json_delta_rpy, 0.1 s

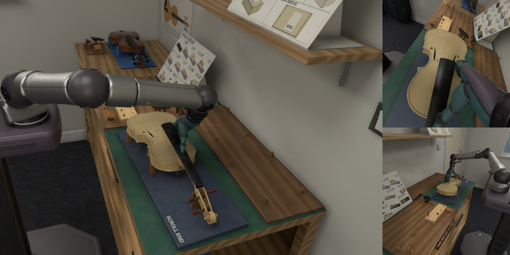R 524 -171 117, -26 -16 -95, 17 97 -20, 96, tips 15 -37 105, 21 129 107, 4 131 108, -13 131 104, -31 125 84. Base. Camera 159 -1068 775, 36 78 -52, 92 -37 8

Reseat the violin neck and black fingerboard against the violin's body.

{"arm": {"position": {"x": 0.4, "y": 0.2, "z": -1.4}}}
